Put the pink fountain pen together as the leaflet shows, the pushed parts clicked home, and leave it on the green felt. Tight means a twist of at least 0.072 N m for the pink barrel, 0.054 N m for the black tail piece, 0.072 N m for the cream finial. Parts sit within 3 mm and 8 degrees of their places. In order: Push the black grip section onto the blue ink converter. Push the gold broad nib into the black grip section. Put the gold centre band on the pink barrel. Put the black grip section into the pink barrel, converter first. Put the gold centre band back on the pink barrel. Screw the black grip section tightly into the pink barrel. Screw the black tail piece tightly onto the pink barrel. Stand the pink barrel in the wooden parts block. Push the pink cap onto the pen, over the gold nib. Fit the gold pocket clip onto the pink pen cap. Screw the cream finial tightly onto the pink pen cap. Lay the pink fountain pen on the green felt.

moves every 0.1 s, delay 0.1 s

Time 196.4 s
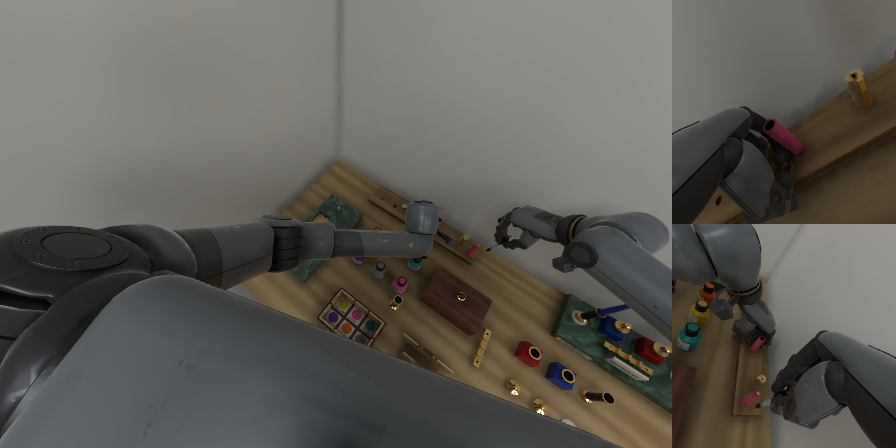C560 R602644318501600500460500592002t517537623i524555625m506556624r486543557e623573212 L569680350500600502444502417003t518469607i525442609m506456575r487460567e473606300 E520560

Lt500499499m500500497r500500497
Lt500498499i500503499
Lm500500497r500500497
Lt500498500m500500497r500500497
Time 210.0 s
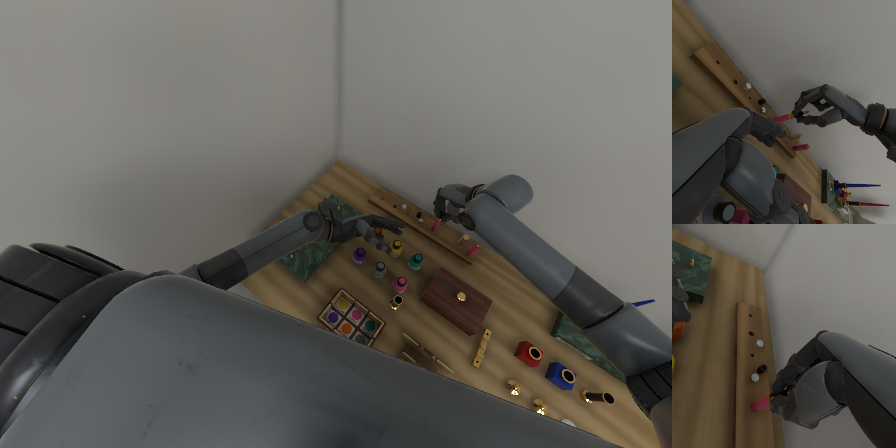C560 R575659346504600493472508596003t517536623i524555625m506556624r486543557e608596242 L536649324587500450456452424094t517506623i529396624m506396624r487460567e418615270 E520560

Rt500498500i500502500m500502500 Lt500486500i499513500m500513500
R500504501t500498500i500503500m500503500 Lt500487500i499512500m500512500
R500509501t500496500i500504500m500504500 Lt500488500i499511500m500512500
R500512501m500504500 Lt500489500i499512500m500512500
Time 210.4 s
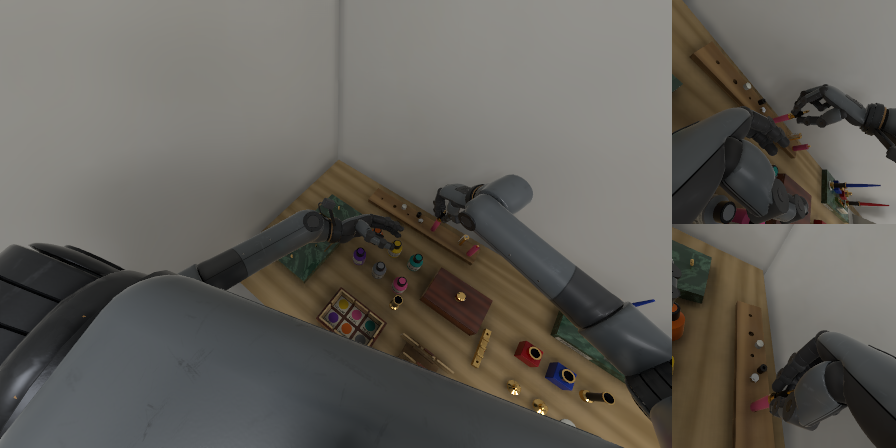C560 R575659346504600493472508596007t517534624i524557625m506558624r486543557e607596242 L536649324587500450456452424060t517489624i527413625m506412625r487460567e418615270 E520560

R501515501 Li499512500m500512500
R501513501t500500499i500503500m500501500r500498504 Lt500499500i500505500m500505500
R501511500t500501500r500499505 Lt500499500i500505500m500505500
R500506500r500499505 Li500501500m500501500
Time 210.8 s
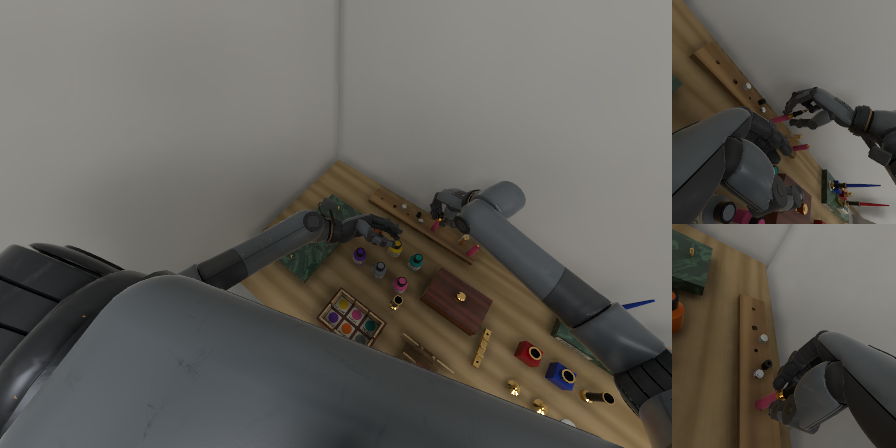C560 R576665346504600493472508596014t517531624i525560625m506562624r486543557e605598243 L536649324587500450456452424036t517479624i526426625m506426625r487460567e418615270 E520560

Rr500499505 Lt500496499i500503499m500503499r500500498
Rr500499504 Lt500498500i500502500m500502500r500499500
Rr500499504 Lt500497500i500502500m500502500r500500499
Rt500502500i500498500m500499500r500499503 Lt500500501i500500501r500500501
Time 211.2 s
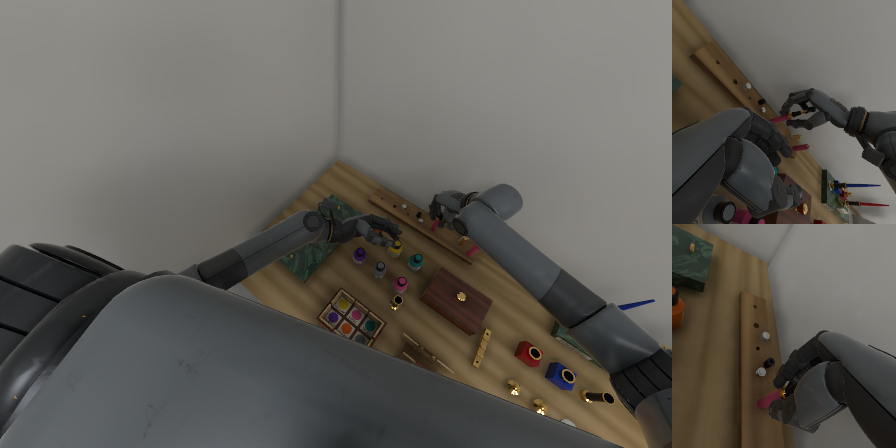C560 R576667346504600493471508596014t517532624i525562625m506562624r487541564e605598243 L536649324587500450456452424032t517477623i526429624m506428624r487460566e418615270 E520560

Rt500505500i499494500m500495500
Rt500505500 Lt500501500
Rt500503500m500495500
Rt501504499i500497499m500500499 Li500500499
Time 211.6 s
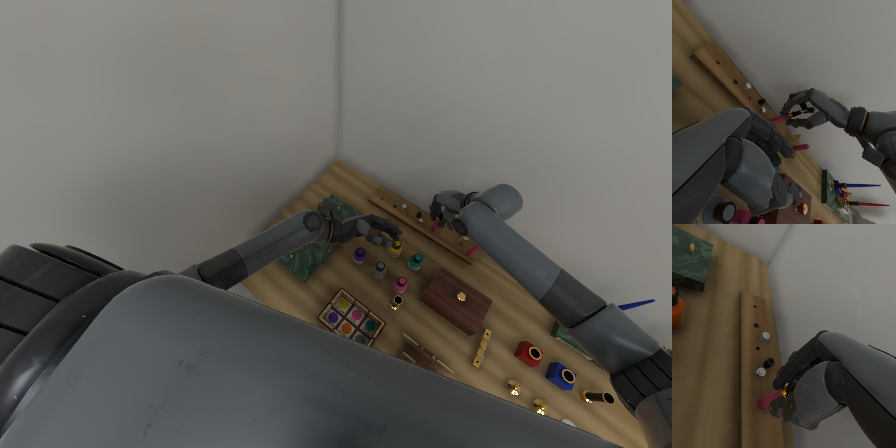C560 R576667346504600493472508596009t516534624i525559625m506559625r487540567e605598243 L536649324587500450456452424032t517477624i526429625m506429624r487460567e418615270 E520560

Rt501510497i500495498m500498498r500500498
Rt502516494i499493497m500495497r500500497
Rt502517494i499491497m500493497
Rm500492497r500500497
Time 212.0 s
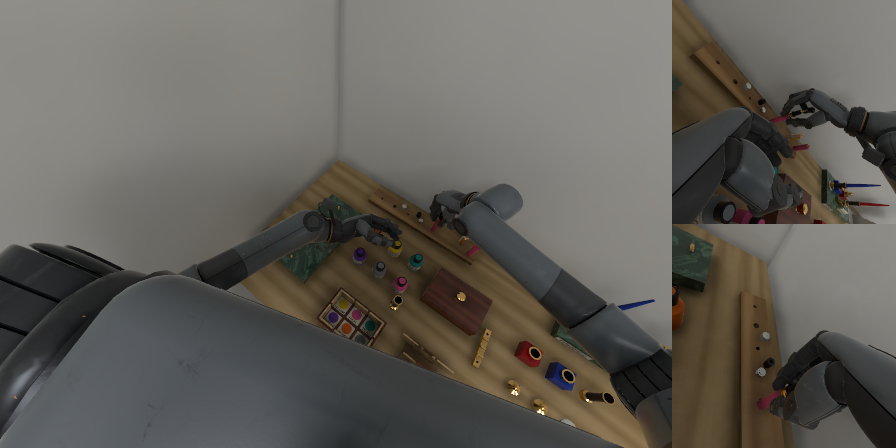C560 R576667346504600493472508596007t517536624i525558625m506559624r487540565e605598243 L536649324587500450456452424032t517477624i526429624m506429624r487460567e418615270 E520560

Rr500500497
hold
Rr500500497
hold
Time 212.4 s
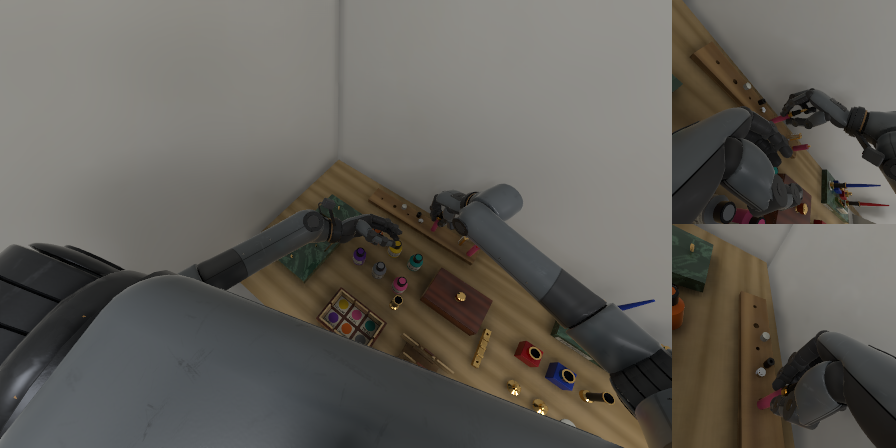C560 R576667346504600493472508596006t517536623i524558625m506559624r487540561e605598243 L536649324587500450456452424032t517477624i526429624m506429624r487460567e418615270 E520560

L500500500501500500500
R500495500r500501497 L500500500505500497500
R500488500500499500500 L500500500510500494500
R498483498500496500500 L501499499514500493500
R495480495500493500500 L501499499516500491500
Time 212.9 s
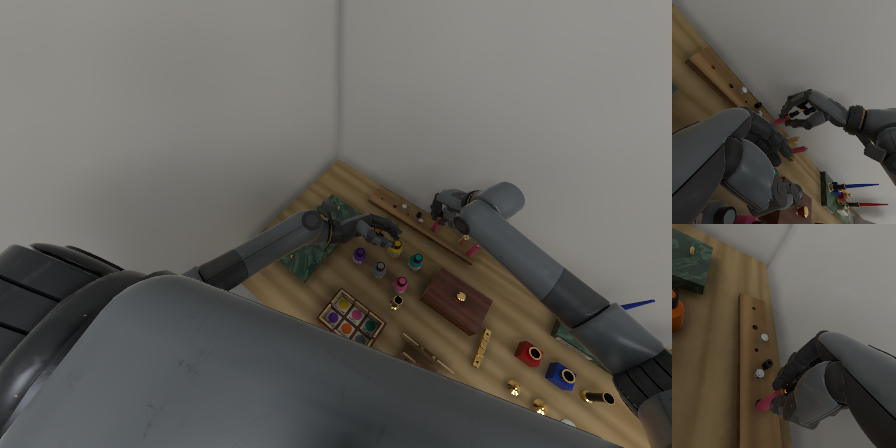C560 R576664346504600493471508595006t517536623i524558625m506559624r487541558e606598243 L536649324587500450454460420032t517477624i526429624m506429624r487460567e419616268 E520560

R488480486500485499500r500501499 L501500500518500490500
R480481477501475499500 L501500500518501490500
R475483471500470500500 L500500499516501492500
R473483469500468500500 L500500499513500493500
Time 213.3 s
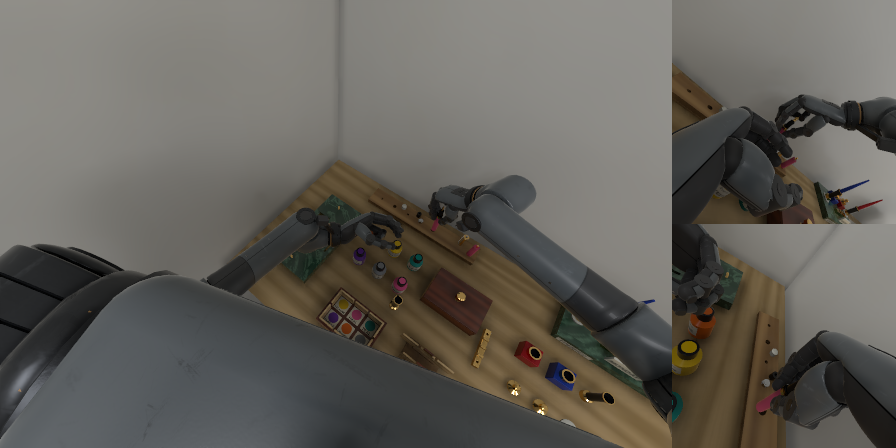C560 R570656341507600495450508586006t517536623i524558625m506559624r487542557e611592241 L537649324586501450450488414032t517477624i526429624m506429624r487460567e426620263 E520560

R473483469500468500500 L500500500508500496500
R473483469500468500500
R473484469500468500500
R473484470500469500500
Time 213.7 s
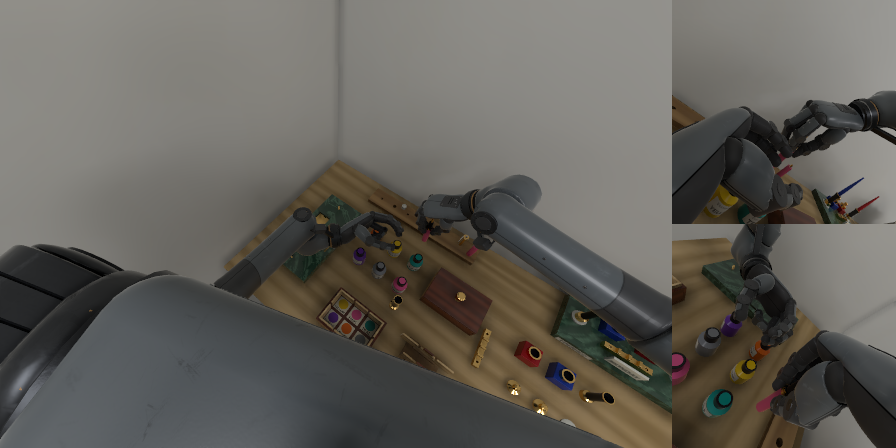C560 R559648327509600500416507553006t517536623i524558625m506559624r487542557e616585239 L537649324586502450450503414032t517477624i526429624m506429624r487460567e431621261 E520560

R473486477500473500500
R472489486499478500500
R473494497499486500500
R475497507500494500500 L500500500
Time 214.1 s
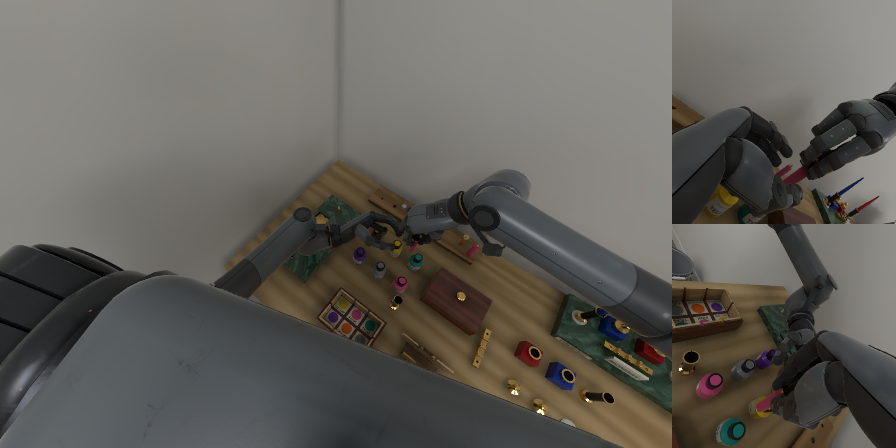C560 R547642318508600504401507515006t517536623i524558625m506559624r487542557e617582243 L537649324586502450450503414032t517477624i526429624m506429624r487460567e431621261 E520560

R480499510500498500500
R484500508
R491500505
R497500502
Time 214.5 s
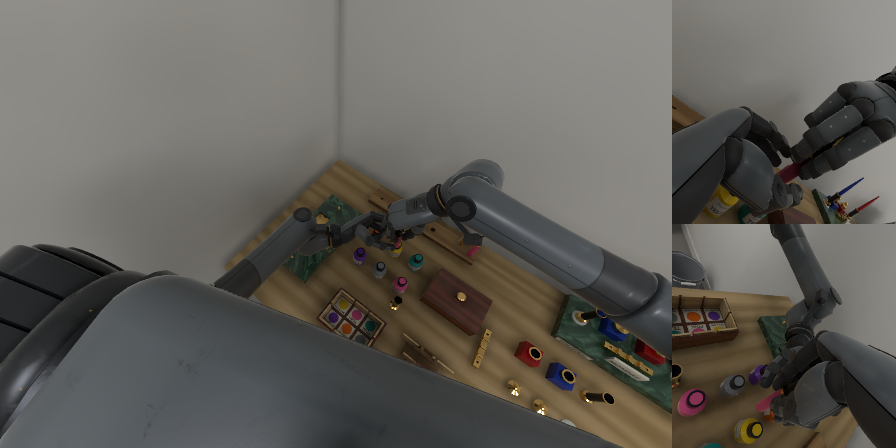C560 R538642321508600504401508510006t517536623i524558625m506559624r487542557e612584250 L537649324586502450450502414032t517477624i526429624m506429624r487460567e431621261 E520560

hold
hold
R502500499499499506500t501517494i499489496m500491496r500501500 Lt500495500i500503500m500504500
R504500499498499512500t502520492i499488495m500490495 Lm500505500
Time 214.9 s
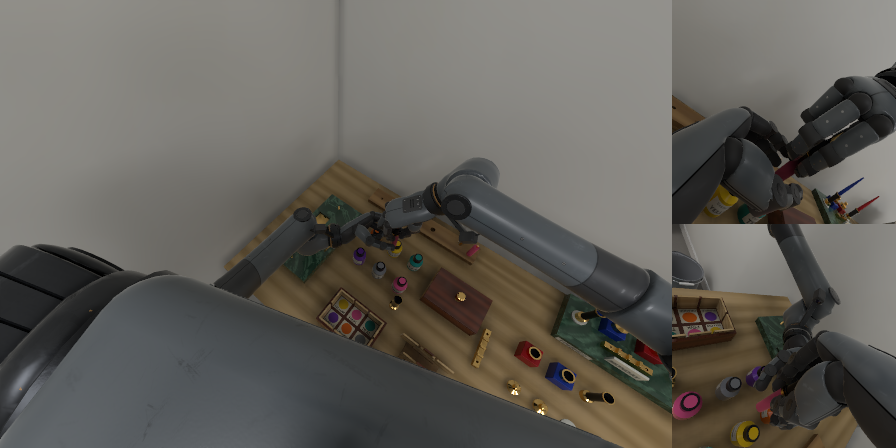C560 R537642321507600504401506509006t517536623i524558625m506559624r487542557e612585251 L537649324586502450450502414032t517477624i526429624m506429624r487460567e431621261 E520560

R504500500498500509500 Lt500495500i500503500m500505500
L500500500499500500500t500496500i500503500m500505500
Lt500496500i500503500m500505500
L499500500500500500500t500496500i500504500m500505500
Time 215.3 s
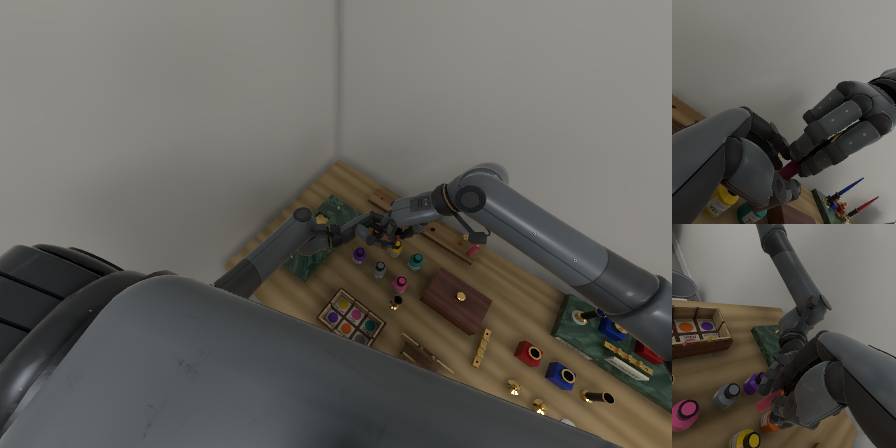C560 R538642321496600502400496509005t516537623i524557625m506558624r486543557e612586248 L536649324586501450450502414021t517472624i525433624m506436625r487460567e430621261 E520560

Lt500496500m500505500
Lt500496500i500504500m500505500
Lt500501500i500504500m500505500
Lt500501500m500500499
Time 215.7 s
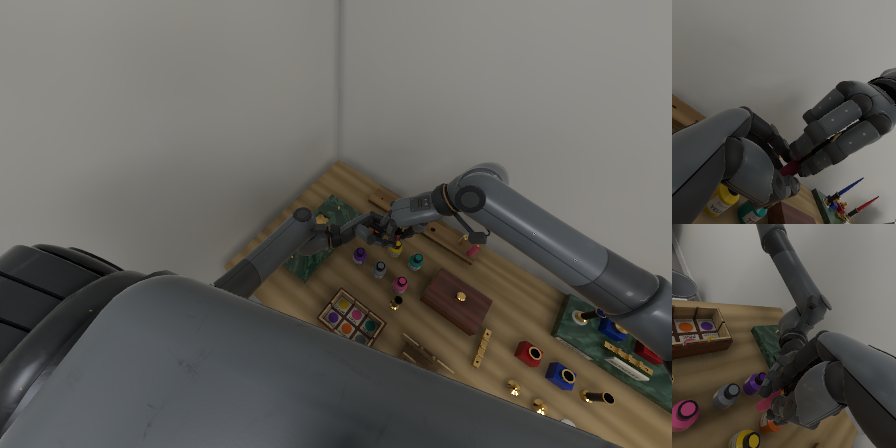C560 R538642321497600502400496509005t516536623i524557625m506558624r486543557e613586248 L537649324586501450450502414014t517469624i525437624m506440625r487460567e430621261 E520560

Li500504500m500499499
R500499500 Li500504500
hold
Lt500494498i500501499m500502499
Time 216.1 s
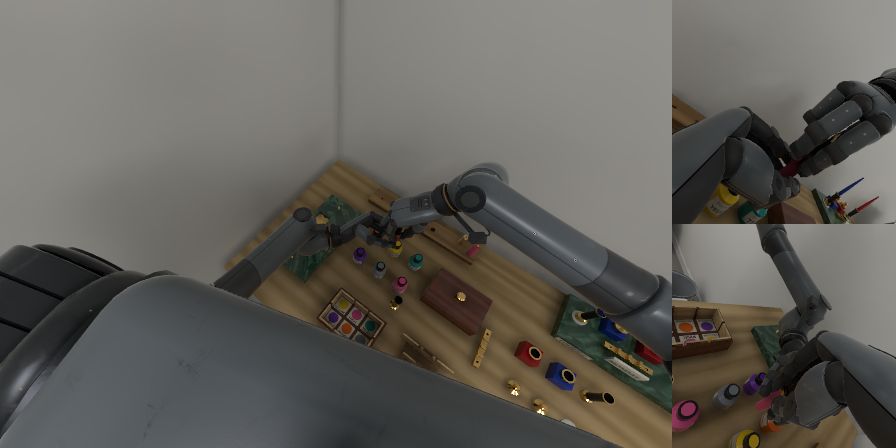C560 R538642321497600502400496509005t516537623i524557625m506558624r486543557e613586248 L537649324586501450450502414014t517470624i525440625m506440624r487460567e431621261 E520560

Lt501485496i500504498m500506498r500500498
Lt502478492i499508496m500509496r500500497
Lt502483495i499508498m500507497r500500498
Lt501496499i500502500m500502499r500500501
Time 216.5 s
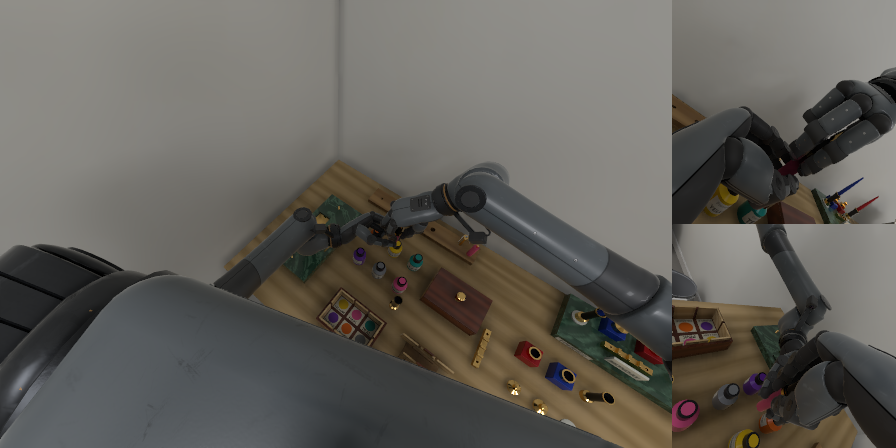C560 R538642321496600502400496509005t516537623i524557625m506558624r486543557e613586248 L537649324586501450450502414009t517467623i525440624m506441624r487460564e430621261 E520560

Lt500503500i500499500m500499500r500500502
Lt500503500i500498500m500498500r500500502
Lt500503500i500498500m500497500
Lt500503500i500497500m500497500
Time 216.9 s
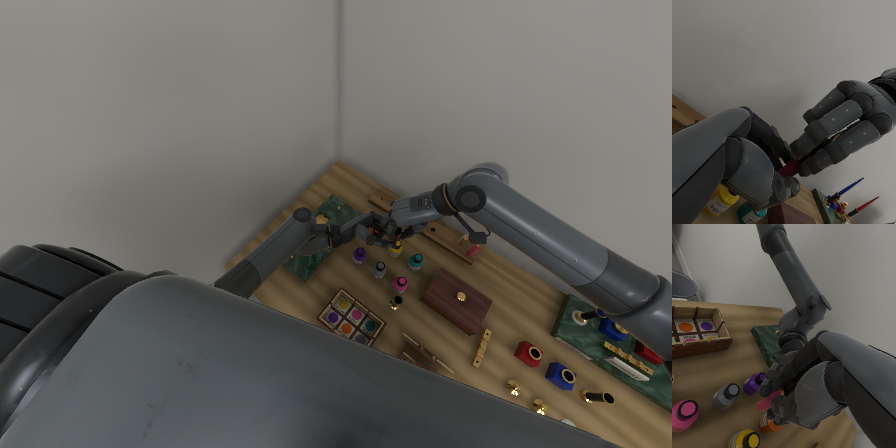C560 R538642321496600502400496509005t516537623i524557625m506558624r486543557e613586248 L537649324586501450450502414014t517470623i525439624m506440624r487460566e430621261 E520560

Lt500506500i501493500m500493500
Li501493500m500492500
hold
Li500497500
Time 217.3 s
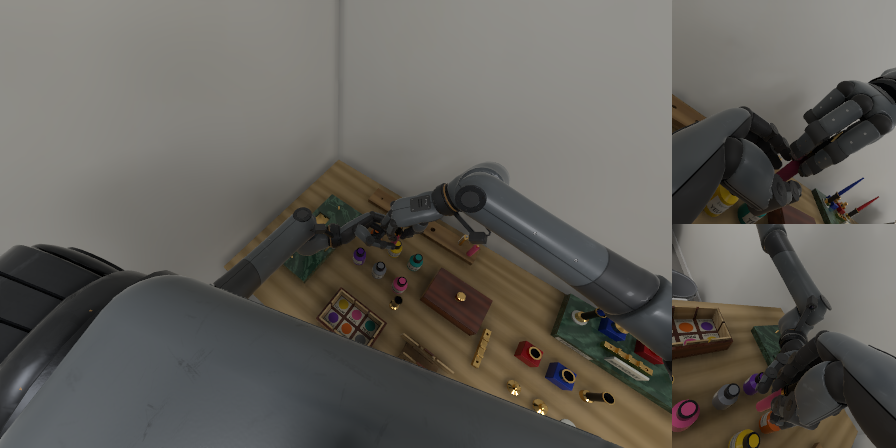C560 R538642321497600502400496509005t516537623i524557625m506558624r486543557e613586248 L537649324586501450450502414027t517475623i525432624m506432624r487460566e430621261 E520560

hold
Lt500496500i500502500m500502500
Lt500495500i500504500m500504500
hold
Lt500496500i500504500m500504500
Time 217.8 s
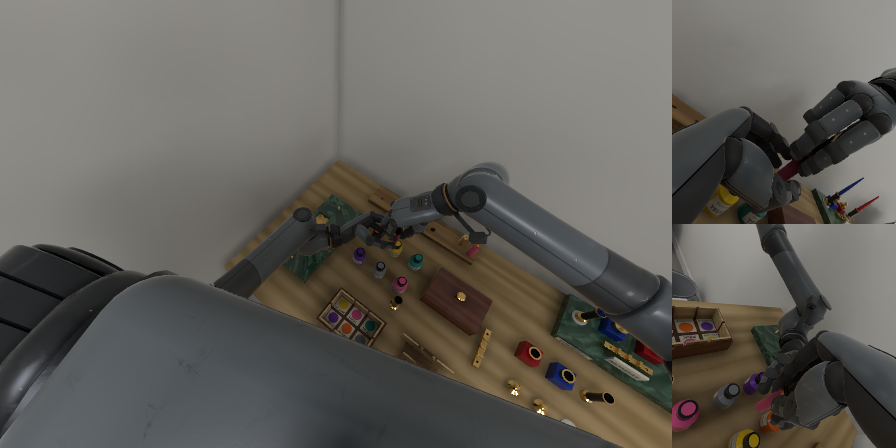C560 R538642321497600502400496509005t516537623i524557625m506558624r486543557e613586248 L537649324586501450450502414023t517472623i525433624m506433624r487460566e430621261 E520560

Lt500497500i500504500m500504500
Lt500497500i500504500
Lt500497500i500504500m500504500
Lt500497500i500504500m500504500
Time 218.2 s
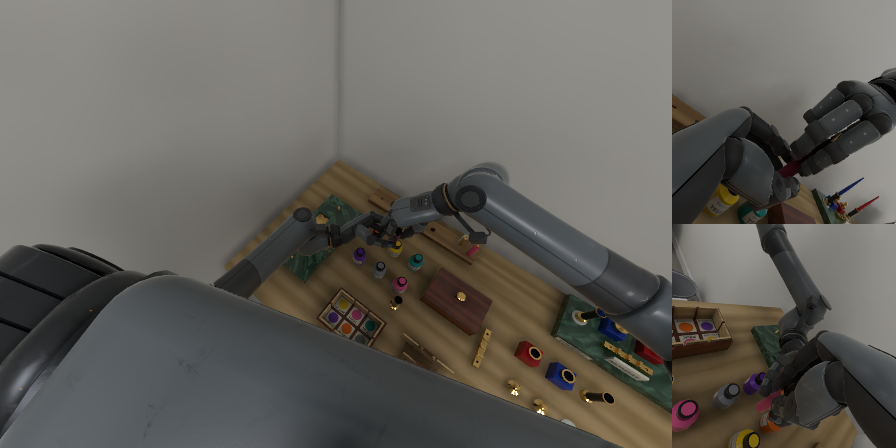C560 R538642321497600502400496509005t516537623i524557625m506558624r486543557e613586248 L537649324586501450450502414015t517469623i525437624m506437624r487460566e430621261 E520560

Lt500501500i500504500
Li500499500m500504500
Lt500496499i500502499m500501500
Lt501486496i500505498m500503498r500500498
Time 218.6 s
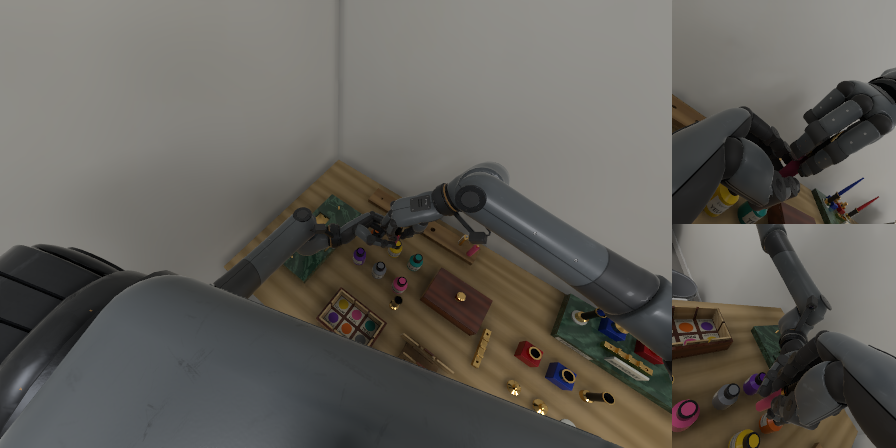C560 R538642321497600502400496509005t516537623i524557625m506558624r486543557e613586248 L537649324586501450450502414014t517470624i525439625m506441624r487460566e430621261 E520560

Lt502478493i499510497m500507496r500500497
Lt503478492i499511496m500509495
Lt503480493m500509496r500500497
Rm500489495 Lr500500497
